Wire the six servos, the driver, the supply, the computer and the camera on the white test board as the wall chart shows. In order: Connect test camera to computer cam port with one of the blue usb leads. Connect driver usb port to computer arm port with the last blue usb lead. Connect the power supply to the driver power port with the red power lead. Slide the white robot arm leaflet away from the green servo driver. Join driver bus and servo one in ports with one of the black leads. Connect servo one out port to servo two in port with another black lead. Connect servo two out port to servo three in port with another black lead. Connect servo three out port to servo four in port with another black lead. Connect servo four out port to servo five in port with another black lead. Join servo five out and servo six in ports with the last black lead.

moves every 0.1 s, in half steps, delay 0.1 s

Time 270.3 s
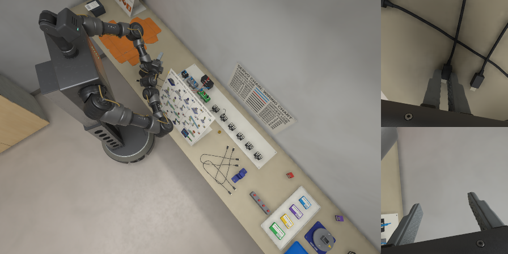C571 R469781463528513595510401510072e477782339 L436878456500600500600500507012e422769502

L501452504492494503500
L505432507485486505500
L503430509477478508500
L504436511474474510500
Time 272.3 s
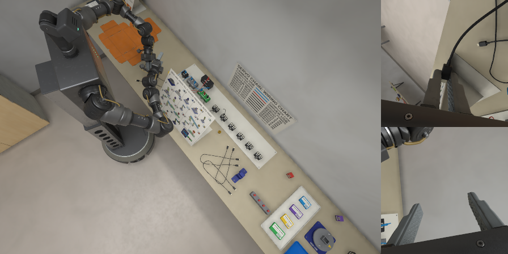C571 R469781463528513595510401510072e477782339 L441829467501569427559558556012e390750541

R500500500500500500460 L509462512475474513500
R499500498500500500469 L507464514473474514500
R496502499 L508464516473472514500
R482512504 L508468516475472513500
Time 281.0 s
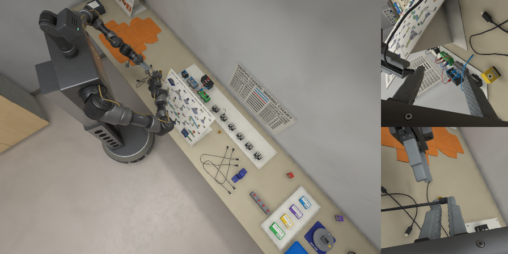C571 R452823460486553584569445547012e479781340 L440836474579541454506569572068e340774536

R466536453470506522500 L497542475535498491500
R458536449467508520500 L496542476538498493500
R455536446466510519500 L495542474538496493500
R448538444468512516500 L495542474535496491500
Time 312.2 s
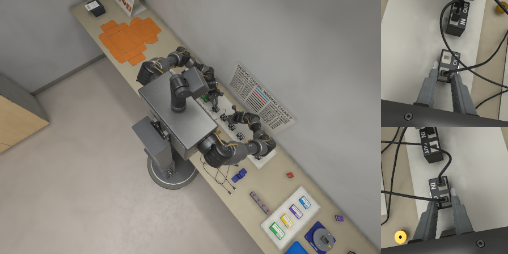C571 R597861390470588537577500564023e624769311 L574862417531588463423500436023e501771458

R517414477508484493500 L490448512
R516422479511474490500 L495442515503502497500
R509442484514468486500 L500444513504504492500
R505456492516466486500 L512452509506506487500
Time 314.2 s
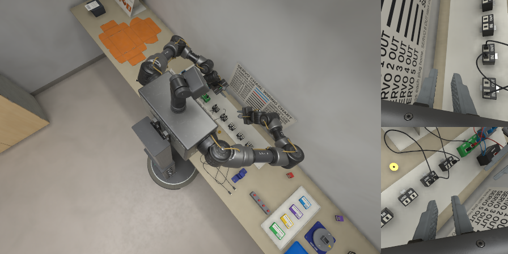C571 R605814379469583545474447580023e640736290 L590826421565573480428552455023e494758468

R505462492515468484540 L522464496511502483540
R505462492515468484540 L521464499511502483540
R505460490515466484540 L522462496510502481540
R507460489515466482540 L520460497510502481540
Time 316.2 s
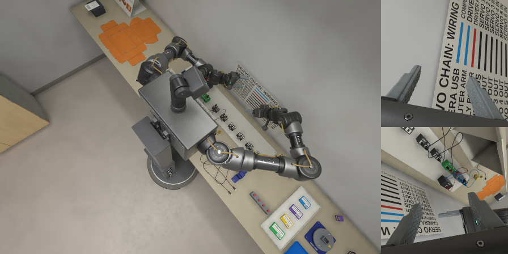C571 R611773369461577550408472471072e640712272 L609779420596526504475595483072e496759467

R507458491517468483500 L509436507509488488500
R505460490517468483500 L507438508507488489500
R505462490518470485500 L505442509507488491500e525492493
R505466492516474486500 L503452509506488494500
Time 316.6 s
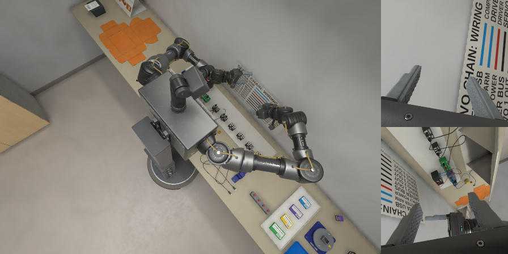C571 R612765367459576551415488448072e639708269 L611766421598518513484598487072e500760465

R504474494511480490500 L503462508504490494500
R501484497506488494500 L504478505
hold
hold
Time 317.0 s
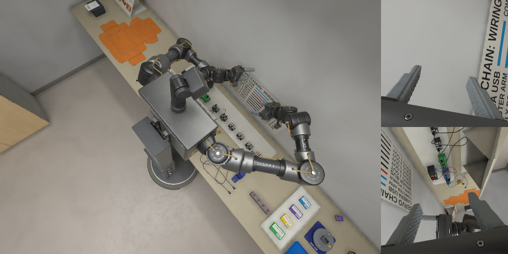C571 R613759366457574551423500436072e638706267 L612759423597514520488599490072e504758464

hold
hold
B499500498
B497500492
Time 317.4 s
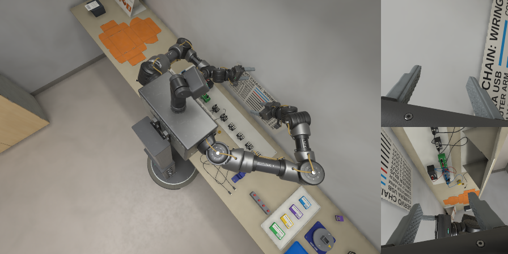C571 R613759366457575551423500436072e638706267 L612758423597513520489599490072e504758464

B494500484
B491500475
R500498494 L498498494 B488500466
B485501457
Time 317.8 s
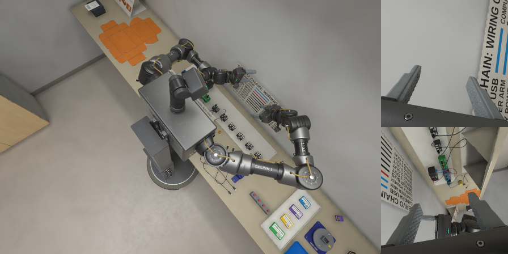C571 R613759360459575552421500439072e634706260 L614759417598513516488599490072e507758462

L500498494 B482501449
B480501443
B477501437
R497500499 L497498499 B475502431
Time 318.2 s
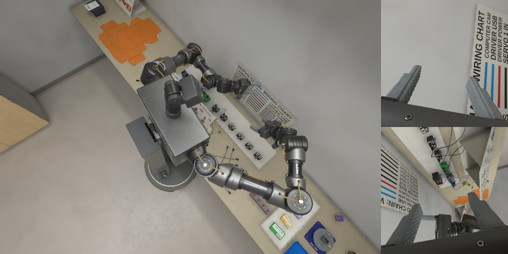C571 R611759338467575558413500450072e617706236 L620759394599513502487599492072e521758454

B473502425
B472502422
R497498497 B471502419
B470502416
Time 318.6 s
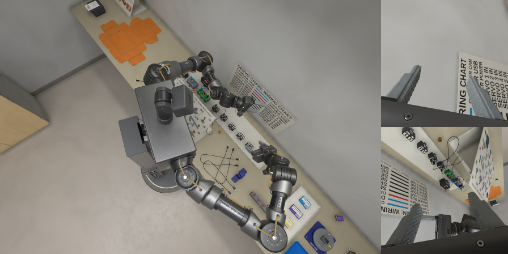C571 R602760306480574564405500470072e586706205 L622759359597513481485599495072e538758438

L498500501 B469503414
B469503413
B469503414
B470503416
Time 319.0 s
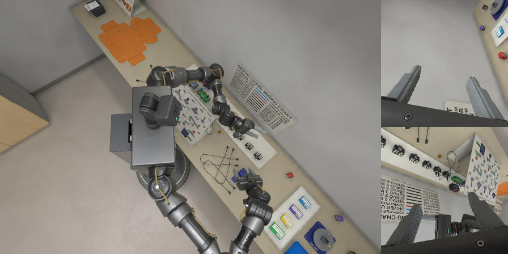C571 R582759272496574567400500494072e542706178 L616759318590513458485599499072e554759416

B471503419
B472503422
R501500504 L501500504 B473502426
B474502430
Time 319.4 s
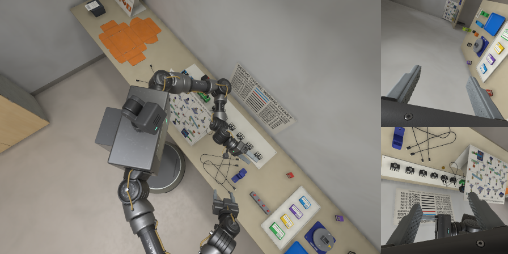C571 R556759245512574566402500519072e495706163 L600759282577513438485599502072e563759392

B476502435
B479502441
L501500504 B482502448
R503500503 B485501456
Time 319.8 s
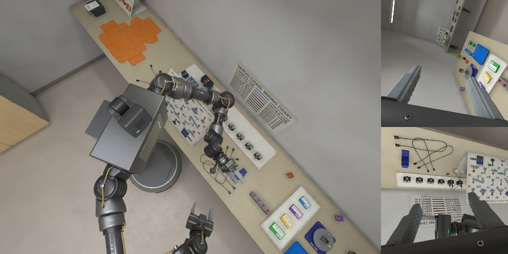C571 R531759228525574562407500537072e455706160 L581758257564513424486599505072e566759371

B487501463
B490501471
L503500503 B493501479
R503500501 B496501488
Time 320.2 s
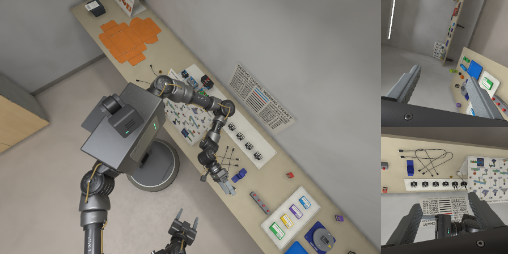C571 R516759222531574559412500547072e434706162 L568758244555513418486599507072e566759360

L503500503
hold
hold
hold
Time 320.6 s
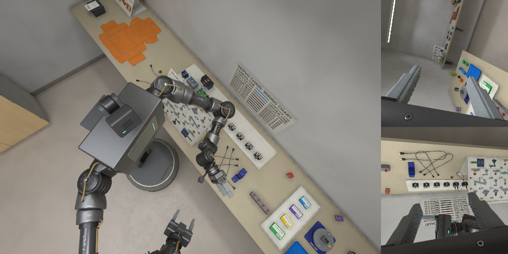C571 R513759221532574558412500548072e430706162 L566758243554513417486599507072e566758358

R498500501
hold
hold
hold
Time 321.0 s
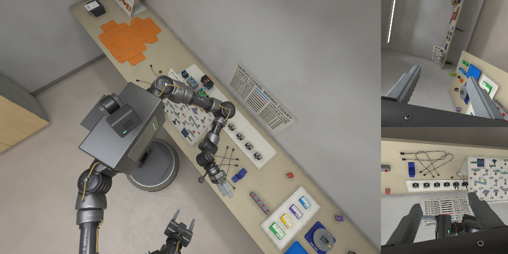C571 R513759221532575558413500549072e430706162 L566758243553513417486599507072e566758358

hold
B498500501
B491500505
B481500512
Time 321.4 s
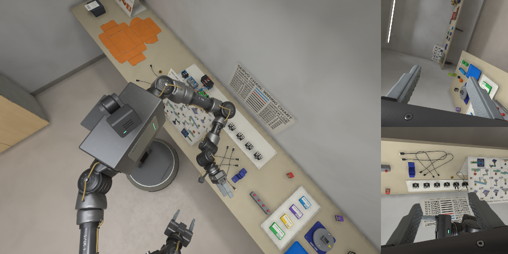C571 R514759221532575558413500549072e429706162 L566759243553513417486599507072e566758358

B470499521
L492494507 B460499531
R495494510 B452498536
L497496510 B444497540
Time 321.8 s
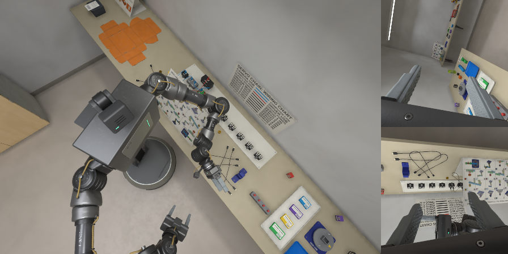C571 R507760228530574560411500546072e425706167 L559759251556514418486599507072e554758368

B437496543
B433496543
B430496543
B429496543
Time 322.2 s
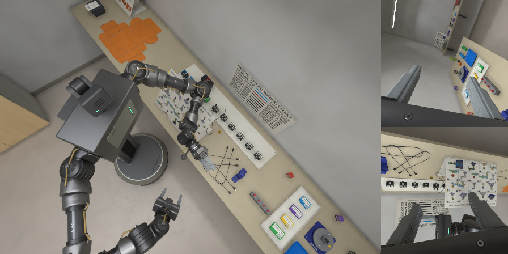C571 R495760249523575562407500536072e420706179 L544759278565513425485599505072e526758393

B427496543
B428496541
B432496538
B437496535
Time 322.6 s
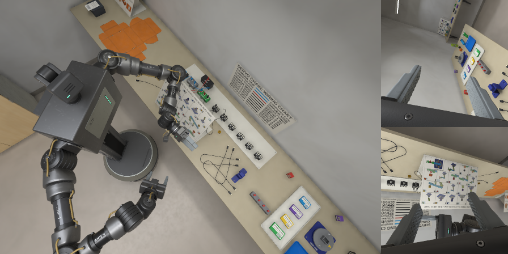C571 R476759270516575565403500524072e411706191 L521758305574513434485599503072e490758416

R501502497 B444497530
B452497524
B460498519
R505502496 L507504495 B469498515
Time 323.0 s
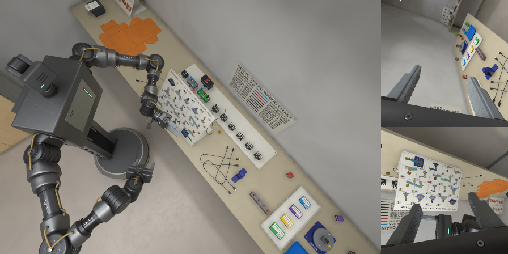C571 R459759285510575566401500514072e403706200 L500758324580513441485599502072e460758432

L505502496 B479499508
B490499504
B498499503
B502499509
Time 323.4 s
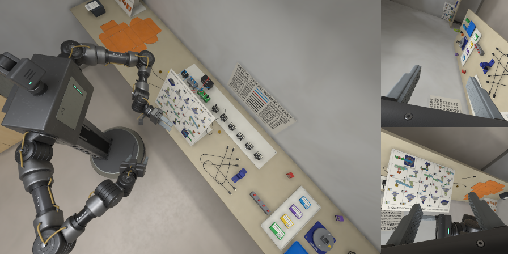C571 R451759289508575566401500511072e397706203 L491758330581513443485599501072e448758436

B502499518
B503499527
L496498508 B503499533
L496498508 B504499538
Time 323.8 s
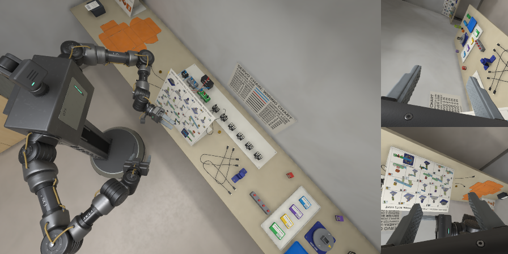C571 R456760293505574567400500507072e404706205 L494759335584514447485599501072e445758440

R501500502 B504499545
B505499550
R503502501 B505499556
B506499562
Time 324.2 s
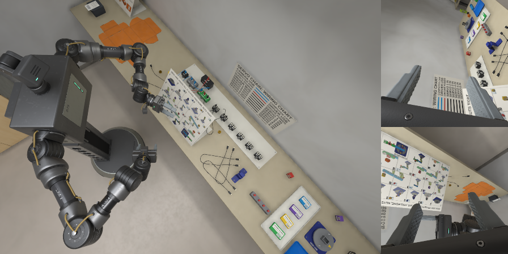C571 R463759307497574567400500495072e422706214 L496758354589513457485599499072e435758452

L498500505 B507499567
B508499572
B508499578
R501500502 B508499582
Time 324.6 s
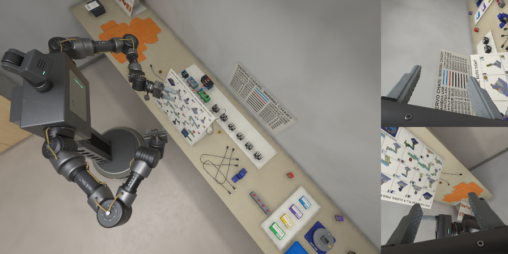C571 R471759331485575565403500477072e448706231 L495758382596513474485599496072e417759468

B508499585
L499498503 B509499588
B509499591
B510499594
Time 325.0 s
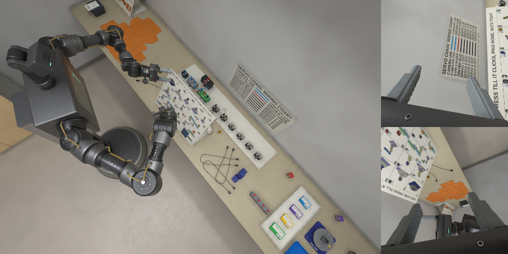C571 R475759361470574560410500456072e476706259 L487759417599513496486599493072e392758482

B510499595
B510499596
L498500501 B510499595
B510499593
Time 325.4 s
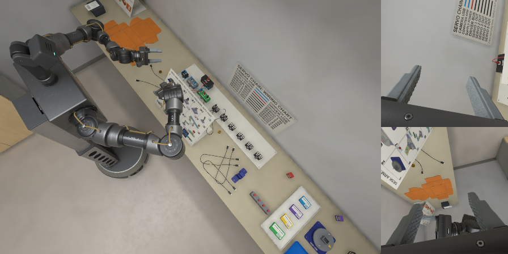C571 R472760395456575550424500434072e498706296 L469759452597513522489599490072e360758491

B510499592
B509499591
B509499588
B509499583
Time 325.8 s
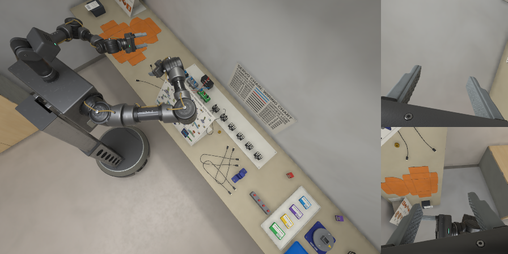C571 R460759427445575538443500418072e510706338 L442759481588513545492599487072e327758492

B509499580
B508499576
L501498497 B507499572
B507499566
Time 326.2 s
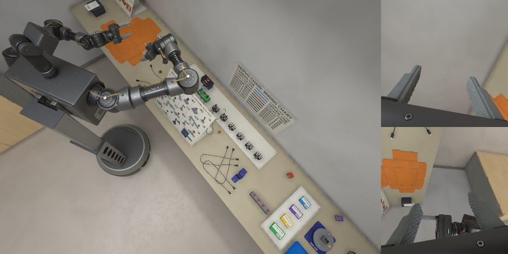C571 R443759451438575525463500407072e511706375 L414759501576513563495599486072e300758486

B506499559
B506499553
L502500499 B505499547
R503500497 B505499540
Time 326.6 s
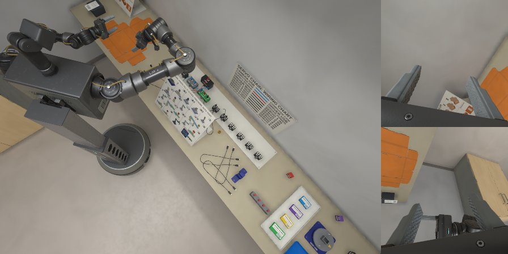C571 R427759467435575514479500402072e507706404 L390758511565513575497599485072e280758477

L502500499 B503498533
L501500497 B503498524
R501498497 B502498517
R503498497 L505498496 B502498509
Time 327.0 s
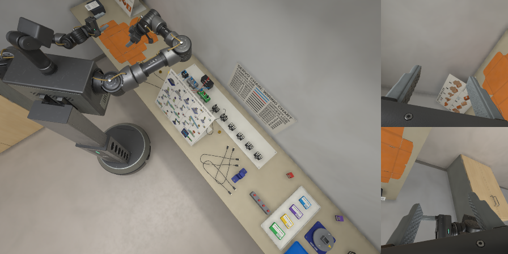C571 R416760475434575508488500401072e503706419 L376759515557513581499599485072e269759470

hold
hold
L500500500
hold
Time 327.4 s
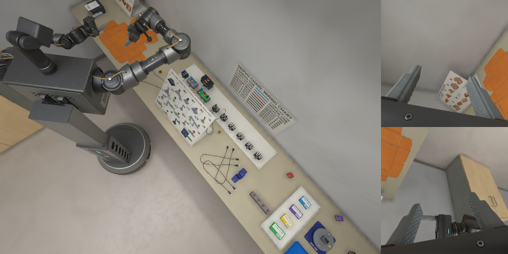C571 R415759476434575506490500400072e502706422 L374758516555513582499599485072e268759469

hold
R497524499 B500500500
R499554498
R499588498
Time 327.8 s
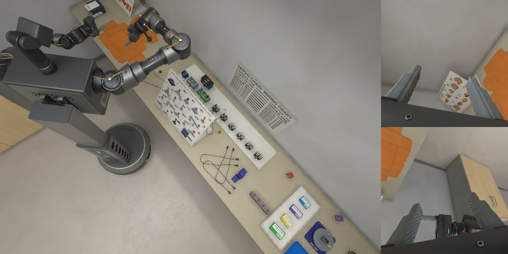C571 R415761476434575507490500401072e502707422 L374758515556513582499599485072e268759469

R500606500
R500616500
R500618500e494552513
R499616498
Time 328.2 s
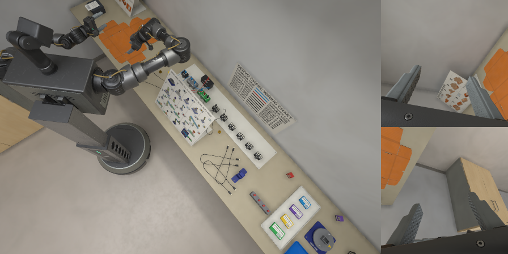C571 R414781476434575506490500400072e501717424 L374759516555513582499599485072e268759469

R499616498
R499618498
R499618498
R500618500
